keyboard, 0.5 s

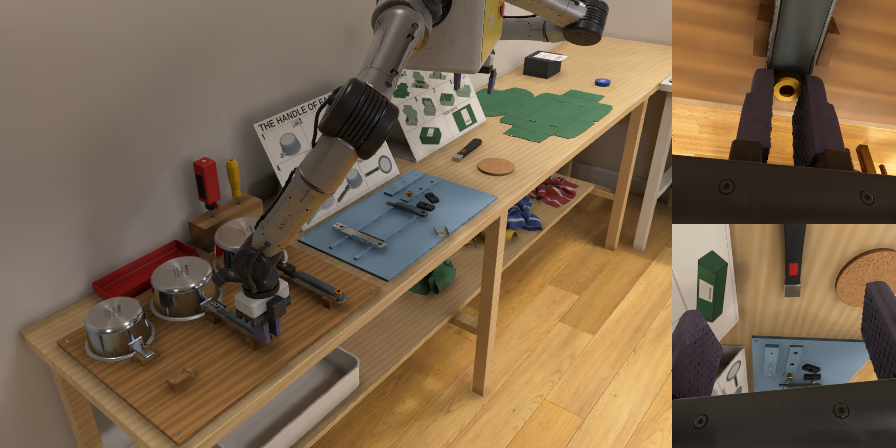R 398 684 1951, -6 99 -13, 91 0 -42, 94. L -172 818 980, 0 100 0, 66 0 75, 17. Base. Camera 865, -2 51 86, 100 4 0

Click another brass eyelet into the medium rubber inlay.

L> a1 r6 s2 z15
